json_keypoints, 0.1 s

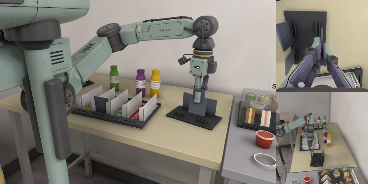R 567 -359 958, 0 0 -100, -98 18 0, 3. Base. Camera -177 -479 1241, 84 41 -34, 44 -90 1
{"arm": {"points": [566.7, -358.3, 1077.8, 578.3, -360.8, 957.8, 555.9, -356.8, 957.7]}, "base": [0.0, 0.0, 0.000]}

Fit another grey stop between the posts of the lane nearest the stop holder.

{"arm": {"points": [547.0, -311.7, 1098.8, 557.2, -312.5, 978.8, 537.4, -309.9, 978.8]}, "base": [0.0, 0.1, 0.000]}
